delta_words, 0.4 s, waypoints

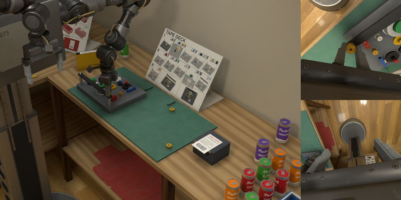R -361 801 1311, 0 100 0, -72 0 -70, 110. L -205 1211 1810, 0 100 1, 19 0 98, 23. Base. Camera 1335, 0 57 82, 100 0 0

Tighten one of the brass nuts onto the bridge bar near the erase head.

R right 0 L right 0 tipnear 1 cw 26 close 23 B500500500
